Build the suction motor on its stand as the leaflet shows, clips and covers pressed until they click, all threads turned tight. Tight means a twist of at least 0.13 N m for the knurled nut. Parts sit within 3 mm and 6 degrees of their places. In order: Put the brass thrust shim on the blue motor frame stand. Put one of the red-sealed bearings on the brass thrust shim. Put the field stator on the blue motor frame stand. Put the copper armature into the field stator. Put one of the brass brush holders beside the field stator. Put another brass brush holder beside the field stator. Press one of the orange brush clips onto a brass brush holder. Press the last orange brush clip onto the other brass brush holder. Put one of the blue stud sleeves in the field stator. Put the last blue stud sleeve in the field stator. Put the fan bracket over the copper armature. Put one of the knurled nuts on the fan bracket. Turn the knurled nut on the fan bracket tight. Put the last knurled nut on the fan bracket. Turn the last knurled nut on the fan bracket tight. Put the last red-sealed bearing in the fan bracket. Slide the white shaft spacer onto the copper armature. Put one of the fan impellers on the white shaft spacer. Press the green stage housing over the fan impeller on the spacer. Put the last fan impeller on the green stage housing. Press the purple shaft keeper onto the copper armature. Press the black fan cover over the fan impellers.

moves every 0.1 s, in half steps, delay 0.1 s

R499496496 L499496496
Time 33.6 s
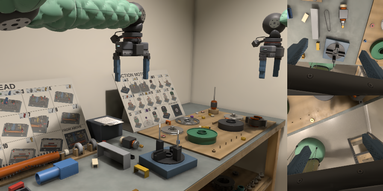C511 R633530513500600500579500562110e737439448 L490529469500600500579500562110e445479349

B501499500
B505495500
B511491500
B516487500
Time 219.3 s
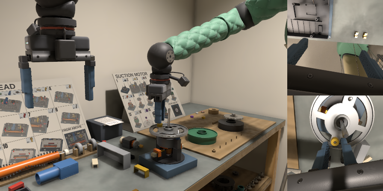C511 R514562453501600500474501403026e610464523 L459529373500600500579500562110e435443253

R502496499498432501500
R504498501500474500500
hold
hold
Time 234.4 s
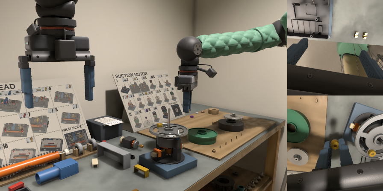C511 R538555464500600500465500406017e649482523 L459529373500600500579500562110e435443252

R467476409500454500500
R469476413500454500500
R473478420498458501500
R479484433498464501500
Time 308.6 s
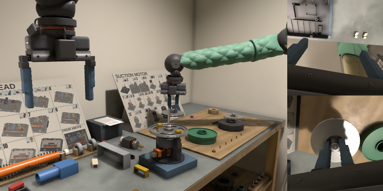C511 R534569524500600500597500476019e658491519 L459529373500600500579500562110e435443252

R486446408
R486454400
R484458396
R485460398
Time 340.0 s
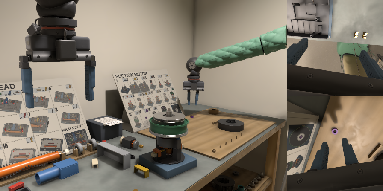C511 R569578587500600499599500489029e670480522 L459529373500600500579500562110e435443252

R501522498
hold
hold
hold
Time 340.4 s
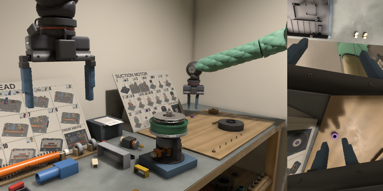C511 R569582587500600500599500489029e668482521 L459529373500600500579500562110e435442252

hold
hold
R499498498
R499498498
hold
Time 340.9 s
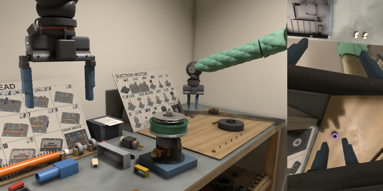C511 R568583587500600500599500489029e668482521 L459529373500600500579500562110e435442252

hold
R502512499
R502530499
R503544497
R501546498
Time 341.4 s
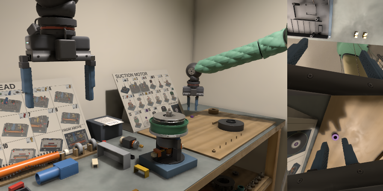C511 R568586587500600500599500489029e667484521 L459529373500600500579500562110e435442252

R502538499
R502524499
R504512499
R501502498
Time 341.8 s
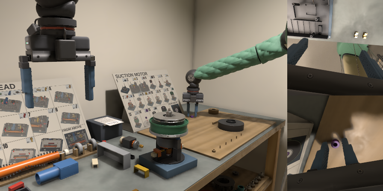C511 R568594587500600500599500489029e664488519 L459529373500600500579500562110e435442252

hold
R501496498500500500471
hold
hold
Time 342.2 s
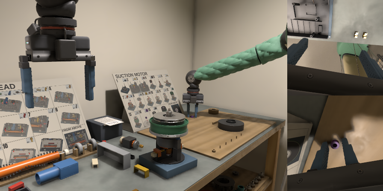C511 R568595587500600500599500489024e664488519 L459529373500600500579500562110e435442252

hold
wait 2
R502480499
R501462496e498484507
R496444480e507474510
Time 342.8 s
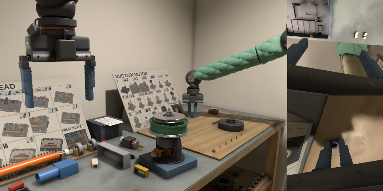C511 R568594586500600500599500489017e664488519 L459529373500600500579500562110e435442252

R491436461
R479440433
R471452408500500500500
R465460395
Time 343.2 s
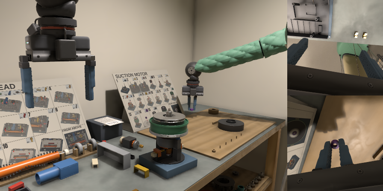C511 R566582579500600500599500489017e670482521 L459529373500600500579500562110e435442252

R467462395
R467462395e499496502
R468462397e493494504
R467460399
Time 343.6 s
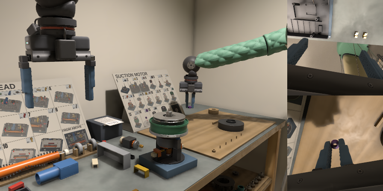C511 R559574557500600501599500489017e674480520 L459529373500600500579500562110e435443252

R466462397
R465462395
R467462399e474506503
R466460397e470504505
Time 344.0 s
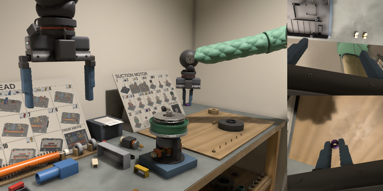C511 R551566536500600501599500489017e674480521 L459529373500600500579500562110e435443252

R469460399e466506504
R468462397e461510503
R469462399e459512503
R469462399e453514503
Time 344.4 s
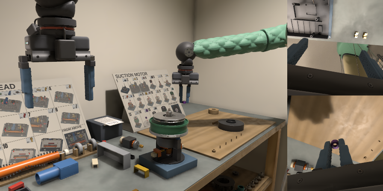C511 R544558514500600501599500489017e668481521 L459529373500600500579500562110e435442252

R468460397e446516501
R468462397e442516500
R468460397e435516500
R465460395e431518499
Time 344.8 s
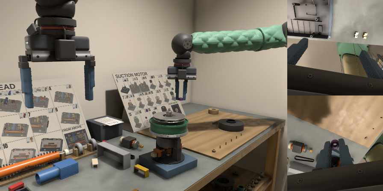C511 R537550493500600500599500489017e659483522 L459529373500600500579500562110e435442252

R467460399e426518496
R469460399e423518493
R468462397e418520490
R469462399e411516488
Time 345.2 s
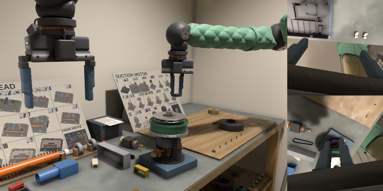C511 R529542471500600500599500489017e645487521 L459529373500600500579500562110e435443252

R470462403e411514486
R474466416e423512487
R479476429
R489494455
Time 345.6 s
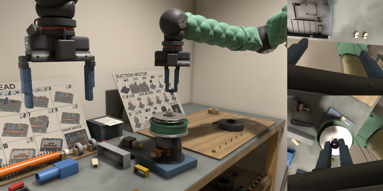C511 R522535451500600500599500489017e628490518 L459529372500600500579500562110e435443253

R497512476
R502524493
R504526499
R504516501
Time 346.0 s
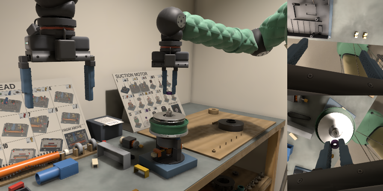C511 R520537444500600500599500489017e623493516 L459529373500600500579500562110e435443253

hold
hold
hold
hold
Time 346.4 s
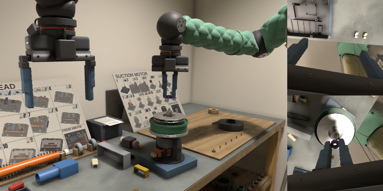C511 R521539444500600500599500489017e624494516 L459529373500600500579500562110e435443253

hold
hold
R504496501
hold
hold
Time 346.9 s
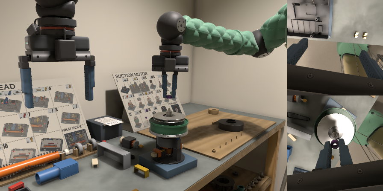C511 R521539444500600500599500489017e624494516 L459529373500600500579500562110e435443253

hold
R504514499
R504528499
R504534499
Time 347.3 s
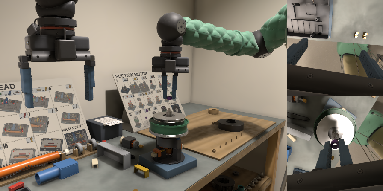C511 R521541444500600500599500489017e624494515 L459529373500600500579500562110e435443253

R502532501
R504524501
R504516499
R503510497e496500499
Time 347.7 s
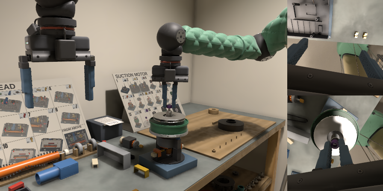C511 R521547445500600500599500489017e626497514 L459529373500600500579500562110e435443253

R502508499
R502504499
hold
hold
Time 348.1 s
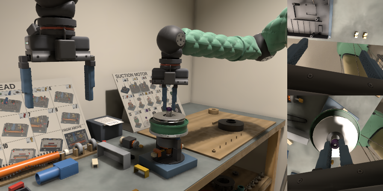C511 R521549444500600500599500489017e626497514 L459529372500600500579500562110e435443253

hold
R504506499
R504512499
R504516499
R504518501
R502514501
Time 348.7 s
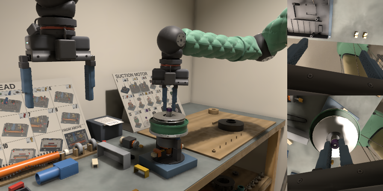C511 R521550444500600500599500489017e626498514 L459529372500600500579500562110e435443253

R502510501
R502500501
R504492501
R504490499
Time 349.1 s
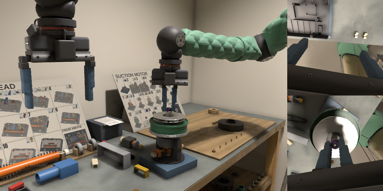C511 R521550445500600500599500489017e626498514 L459529373500600500579500562110e435443253

hold
hold
hold
hold
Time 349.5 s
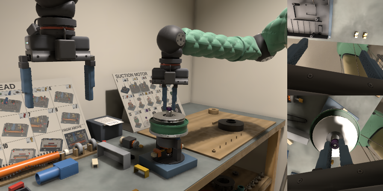C511 R521549444500600500599500489017e626498514 L459529373500600500579500562110e435443253

hold
R502498499
R502498499498500501510
R504498499500500500509
hold
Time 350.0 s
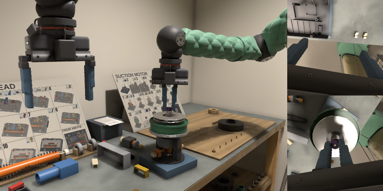C511 R521549444500600500599500489017e626498514 L459529373500600500579500562110e435443253

hold
hold
hold
R502482501
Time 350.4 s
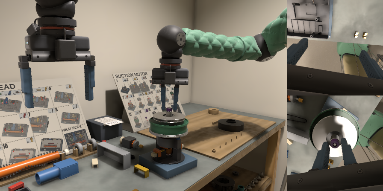C511 R521549444500600500599500489026e626498514 L459529372500600500579500562110e435443253

R505464503
R517450516e507472517
R534452530500500500504e529466523
R553478553e563472523
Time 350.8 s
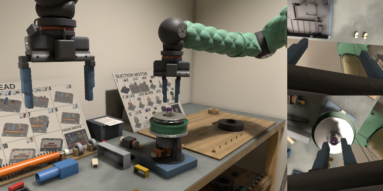C511 R523542447500600500599500489026e627495515 L459529373500600500579500562110e435443253

R569508572500500500507e591480519
R575526580e602482514
R575528580500500500503e605480509
R575528578e601480504
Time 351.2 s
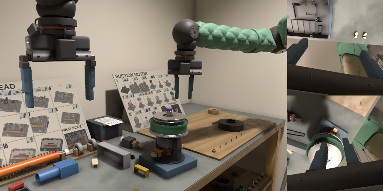C511 R536544461500600500599500489036e645489520 L459528373500600500579500562110e435443253

R573530581500500500504e600480500
R575530580e598474499
R575530580e593472496
R575528578e588472493
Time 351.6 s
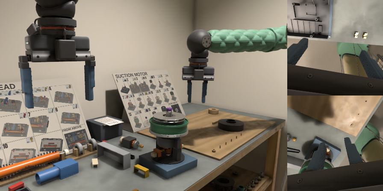C511 R551550478500600500599500489040e667484520 L459529372500600500579500562110e435443252

R575528578500500500506e582474489
R575528580e580472487
R573528579501500502503e571474486
R575530580e566474485
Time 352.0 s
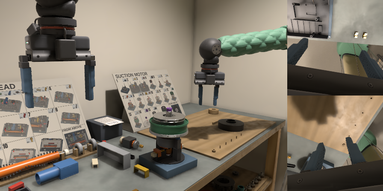C511 R566557495500600500599500489049e686478518 L459529373500600500579500562110e435443252

R575528578500500500503
R575528580
R575528580502500499503
R575528580
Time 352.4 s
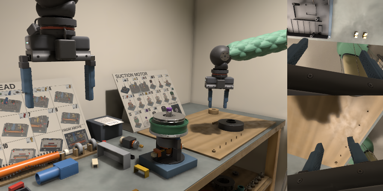C511 R581563512500600499599500489055e701472514 L459529373500600500579500562110e435443252

R575530580500500500503e540478486
R575528578e532478489
R572526575e528480490
R569526572
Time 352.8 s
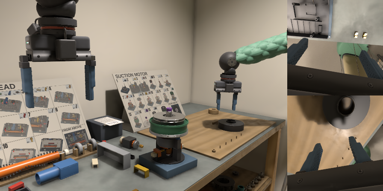C511 R597570529500600499599500489058e711467511 L459529373500600500579500562110e435443252

R555524561
R536524537
R518524518502500499503
R507516504
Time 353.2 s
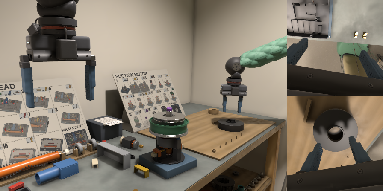C511 R607576540500600499599500489058e716465508 L459529373500600500579500562110e435443252

R502504499
hold
hold
hold
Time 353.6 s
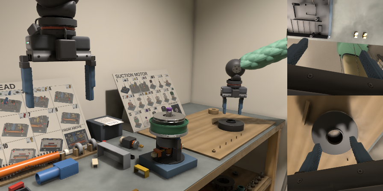C511 R607577541500600500599500489061e716466508 L459529373500600500579500562110e435443252

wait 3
R499498498
hold
R499496498
hold
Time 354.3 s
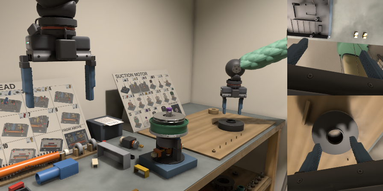C511 R607577541500600500599500489061e716466508 L459529373500600500579500562110e435443252

hold
R501512498
R501524498
R501536498
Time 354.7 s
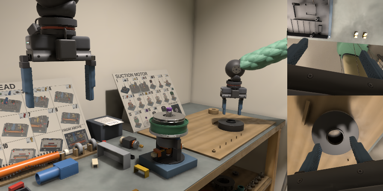C511 R607579540500600500599500489061e715466508 L459529373500600500579500562110e435443252

R502536499
R501530498
R501520498
R499508498
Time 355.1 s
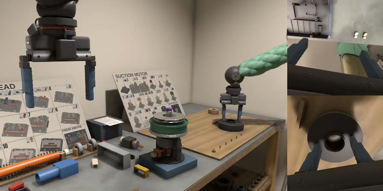C511 R607586541500600500599500490061e713470509 L459529373500600500579500562110e435443252

hold
R501498498
R501498498500500500460
R502498499500500500460
R502496499500500500460
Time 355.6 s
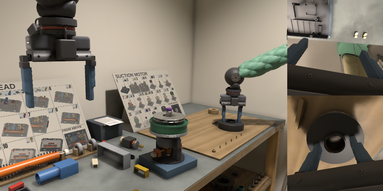C511 R607587540500600500599500490061e713471509 L459529373500600500579500562110e435443252

R502496499500500500460
R501498498500500500490
R501498498500500500490
R501496498500500500490
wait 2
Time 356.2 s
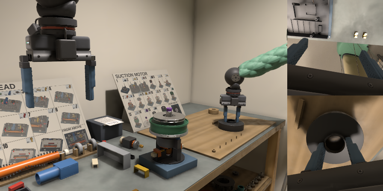C511 R607587540500600500599500490045e713471509 L459529373500600500579500562110e435443252

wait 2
R500482500
R499462496
R489444484
R477434469e498482507
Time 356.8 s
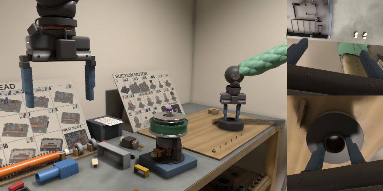C511 R607584540500600500599500490045e714469508 L459529373500600500579500562110e435443252

R456440450e483492513
R439448432e472504517
R429456421
R429456421
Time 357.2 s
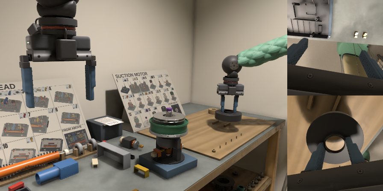C511 R598572531500600500599500489045e712467510 L459529373500600500579500562110e435443252

R434458423
R431456420
R431456420e438524522
R431458420e434522523
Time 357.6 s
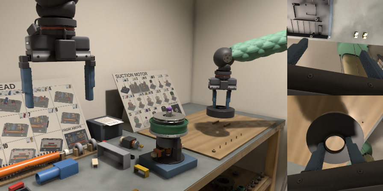C511 R583563515500600500599500489045e704471513 L459529373500600500579500562110e435443252

R431458420e429524523
R432458422e427526521
R431456420e421526521
R433456421e416526518
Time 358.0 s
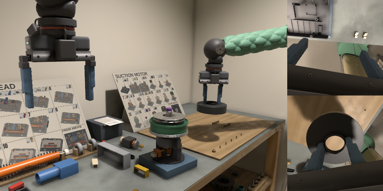C511 R569555498500600500599500490045e691475517 L459529373500600500579500562110e435443252

R433458421e411526517
R433458421e404526515
R433456421e400524513
R432456422e396522509
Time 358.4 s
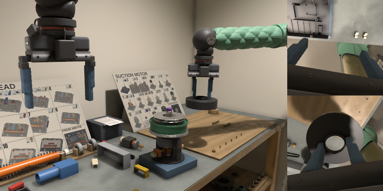C511 R554546482500600500599500490045e674480521 L459529373500600500579500562110e435443252

R432458424e393520506
R431456420e386520502
R433456421e387518497
R433456421e386514494
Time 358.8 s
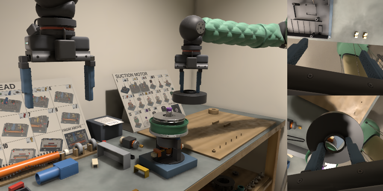C511 R539538465500600500599500489045e652484522 L459529373500600500579500562110e435443252

R434460423e384512488
R437468427e389514484
R453496445e420520482
R470524463e451524481
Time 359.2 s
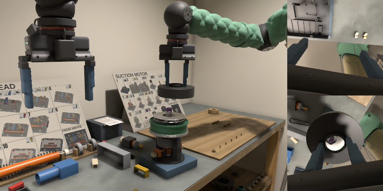C511 R525530449501600500599499490045e629487520 L459529373500600500579500562110e435443253

R488536481e479522485
R500534494
R504530499
R504526501501500502500
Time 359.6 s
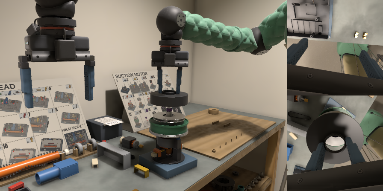C511 R520536444500600500599500490045e623491517 L459529373500600500579500562110e435443253

R502514499
hold
hold
hold
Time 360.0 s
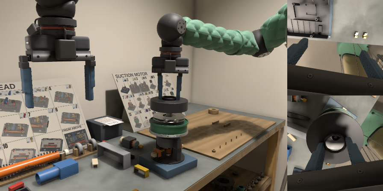C511 R520540444500600500599500490045e624493516 L459529373500600500579500562110e435443252

hold
hold
R506498500
R506498500
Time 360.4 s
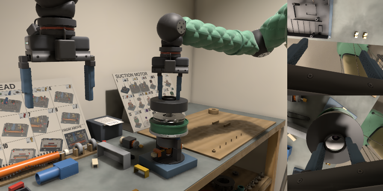C511 R520540444500600500599500490045e624493516 L459529373500600500579500562110e435443253

hold
hold
R502512499
R502528499
